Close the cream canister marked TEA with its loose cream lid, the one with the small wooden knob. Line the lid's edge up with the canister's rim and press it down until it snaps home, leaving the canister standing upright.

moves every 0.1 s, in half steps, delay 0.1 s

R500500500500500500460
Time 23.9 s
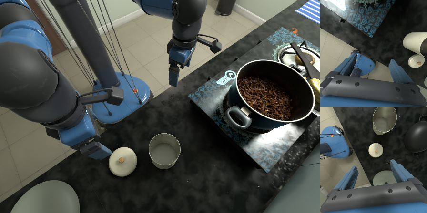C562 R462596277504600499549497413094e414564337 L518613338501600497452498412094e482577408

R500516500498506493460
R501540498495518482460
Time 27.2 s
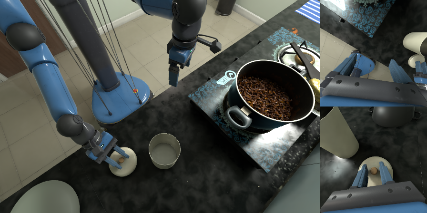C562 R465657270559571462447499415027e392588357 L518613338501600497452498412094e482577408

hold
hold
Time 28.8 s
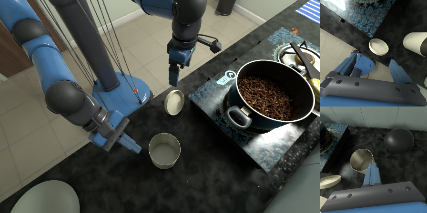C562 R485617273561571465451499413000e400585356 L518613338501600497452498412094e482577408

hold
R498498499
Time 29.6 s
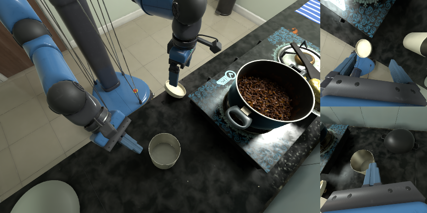C562 R485618273561571465451500413000e400585356 L518613338501600497452498412094e482577408

R491494516510498495540 L499512504489498494460
R481490532523494488540 L500528506476496488460
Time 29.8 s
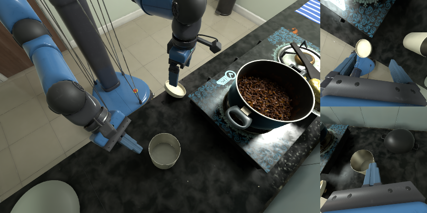C562 R485617273561571465451500413000e400585356 L518613338501600497452498412094e482577408

R473484546531492483540 L501540511467494485460
R468478555536490478540 L500546513462492481500
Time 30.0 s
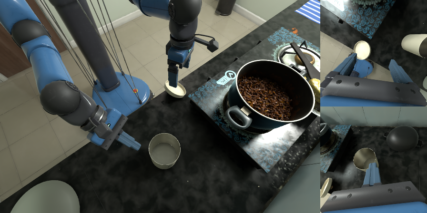C562 R483617276565571472453509412000e398586356 L518616339505599489453493412094e479582413

R465478558540488475540 L500548515460492481460
R465476558538486472540 L500548515458492480460
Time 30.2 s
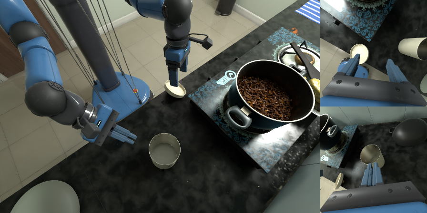C562 R479614282571569484457524413012e394588357 L518621340513596475455483412070e475588422

R465474556537486470500 L500548513455492482500
R465474556535486469500 L500548513455494482500
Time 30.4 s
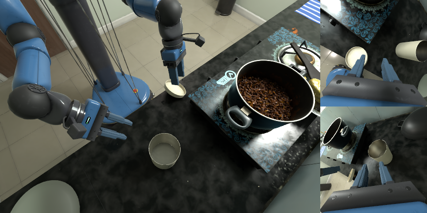C562 R475612288578563498464541416041e390589358 L518626342521590461456473414041e469594433

R465474556532486466500 L500552513461496483500
R465470556529486463500 L498556512469496486500
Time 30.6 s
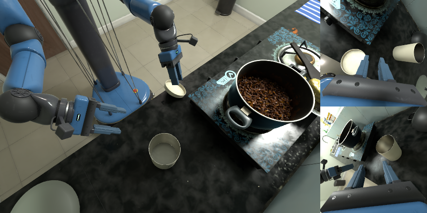C562 R471609294584553509474555421052e387591360 L518632343528580448456462419030e464597443

R463470555527484462500 L498552508482496492500
R462470553524484459500 L497542501
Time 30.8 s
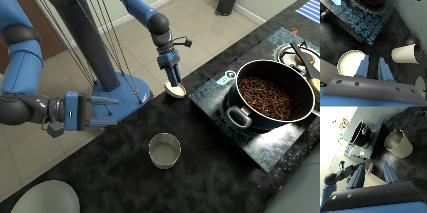C562 R467606300590539519486567427052e383592362 L518638344533572439455455423030e460599450

R465472550519486460500 L499524497498500499500
R467476544516488463500
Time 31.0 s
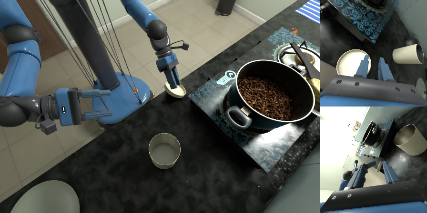C562 R463602306593524527501574433052e381594365 L517642345535570437455454424030e459599452

R474480536514492471500
R481484527509494478500
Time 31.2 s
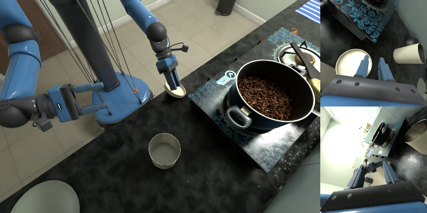C562 R459600311594509532514577438052e378595368 L517643344535569437455453424030e459599452

R489490515506496487500
hold
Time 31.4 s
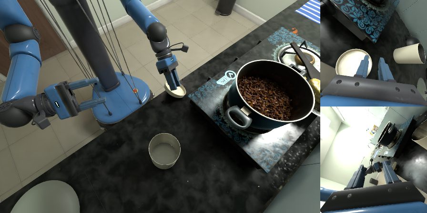C562 R457598314594499534522578441052e377596370 L517643344535569437455454424030e459599452

hold
hold
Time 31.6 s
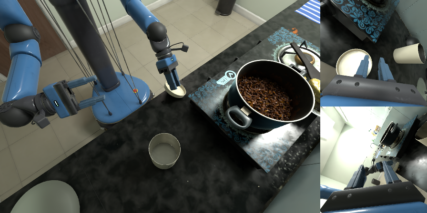C562 R456597315594497535524578443052e377596370 L517643345535569437455453424030e459599452

L493516496
L486530491
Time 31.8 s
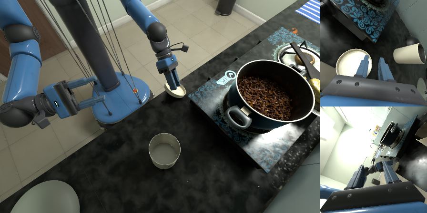C562 R456597314594497535524578443052e377596370 L517643344535569437455454424030e459599452

L484530491
L487524494
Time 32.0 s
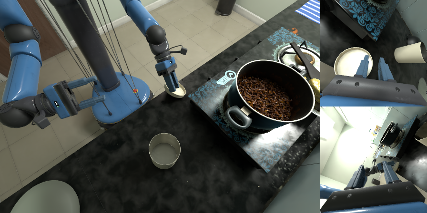C562 R456597314594497535524578443052e377596370 L516647343535569437455454424030e459599451

L495514496
L498504499
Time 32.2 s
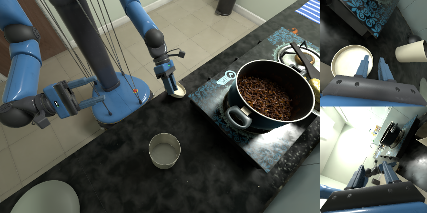C562 R456597314594497535524578443052e377596370 L515650343535569437455454424030e459599451

L500498500498500499500
hold
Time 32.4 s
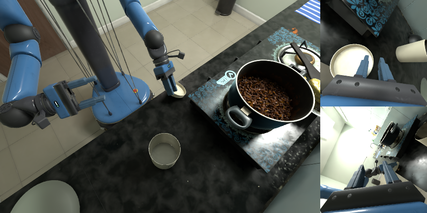C562 R456597314594497535524578443052e377596370 L515650342535569437455454424030e459599451

L499500502
L499500502500500500470
